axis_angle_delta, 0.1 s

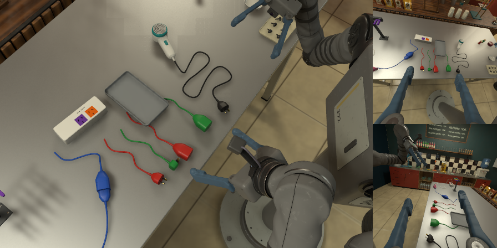R 336 -234 314, 47 88 -11, 86 -42 30, 124. L 412 137 369, 49 -46 -74, -62 -78 7, 113. Camera 480 423 1112, 1 -43 -90, -99 -12 5

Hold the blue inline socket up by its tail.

right position: 0.0 0.0 0.0
left position: 3.6 -0.4 -3.3; rotation: 0.93 0.26 -0.25 7.9; gripper: 9.8
